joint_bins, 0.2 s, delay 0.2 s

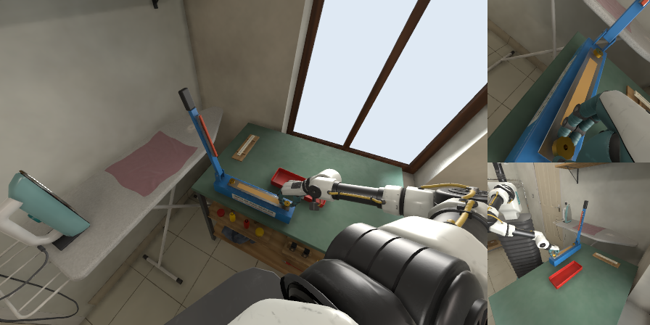R joints -36 70 107 78 -26 -27, 310 -430 98, 0 0 -100, 85 53 0, 19, tips 16 28 124, 23 62 125, 6 62 125, -10 43 56, -22 42 51. Torso joints 449. Base. Head -33 46. Camera 57 -48 792, 58 -37 -72, -54 -84 0

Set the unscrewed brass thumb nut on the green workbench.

165 106 105 133 58 61 13 128 128 128 128 128 128 128 128 128 128 128 128 128 128 128 128 128 128 128 128 128
